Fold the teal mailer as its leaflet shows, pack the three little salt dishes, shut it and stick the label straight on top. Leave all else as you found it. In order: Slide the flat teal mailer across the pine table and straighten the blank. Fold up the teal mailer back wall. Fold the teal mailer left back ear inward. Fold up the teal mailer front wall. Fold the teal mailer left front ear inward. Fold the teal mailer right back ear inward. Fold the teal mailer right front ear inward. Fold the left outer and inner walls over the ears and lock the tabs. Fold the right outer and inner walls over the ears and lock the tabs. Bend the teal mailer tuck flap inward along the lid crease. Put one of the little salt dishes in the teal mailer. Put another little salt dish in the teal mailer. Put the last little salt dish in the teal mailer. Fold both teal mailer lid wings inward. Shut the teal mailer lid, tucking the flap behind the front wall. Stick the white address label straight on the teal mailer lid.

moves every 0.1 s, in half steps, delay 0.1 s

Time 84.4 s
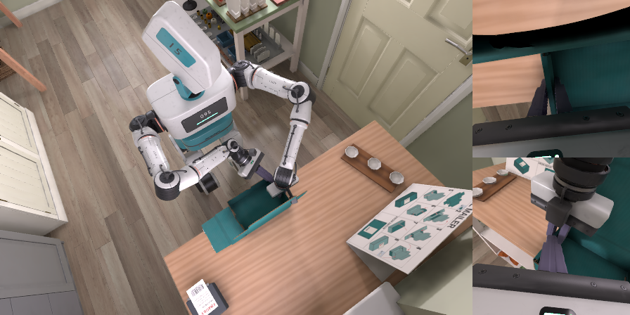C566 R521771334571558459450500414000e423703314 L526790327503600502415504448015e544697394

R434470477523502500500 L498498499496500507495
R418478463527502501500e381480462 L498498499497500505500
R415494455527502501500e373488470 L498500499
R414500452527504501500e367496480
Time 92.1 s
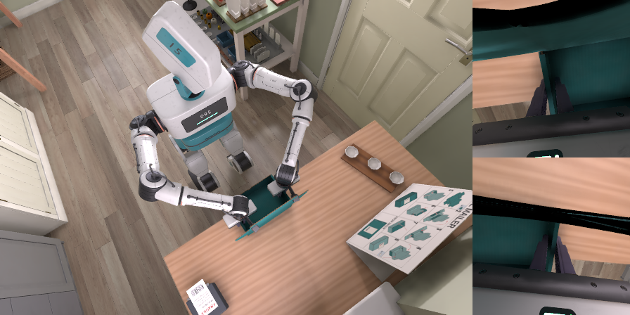C566 R479788295496600496416494447011e411696310 L526785327500600500415500447017e545693397

R491508496500500502500 L495428497e495468512
L477454489487506497500e496466516
R491508498501500504497 L452482483475514492483e499470519
L442496482468516489500e498474517
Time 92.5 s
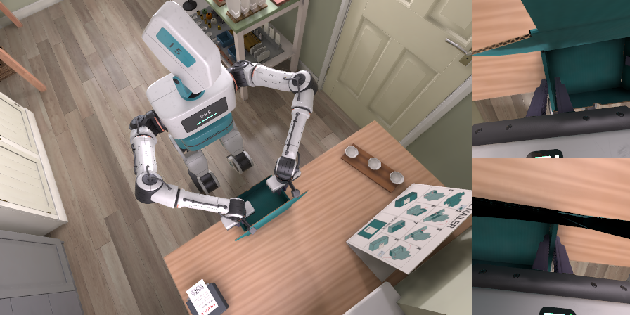C566 R479788295498600498415497447009e410696309 L522772326502600493413498450017e544686400

L439496480467516490500e493472514
L439494480467516490500
L439494480469516491500
L439496480469516491500
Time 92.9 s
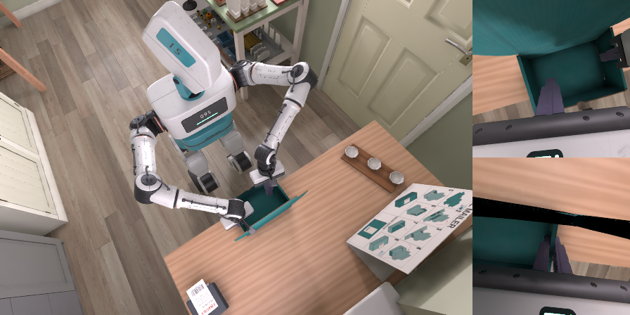C566 R479788295499600498415498447009e409696309 L509771321508594467407495463000e541680402

L439496480468516489500
L440496482467516490500
L440496482467516492500
L441494480469516491500e475500473
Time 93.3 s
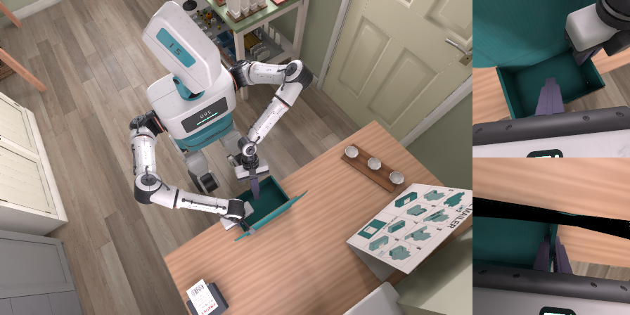C566 R479788295499600499415498447009e409696309 L497770318510584447404495474000e537677400

L441494478469516491500e475510467
L439496478467516490500e478524460
L440496474467516492500e477534456
L443506453474512494500e466542449
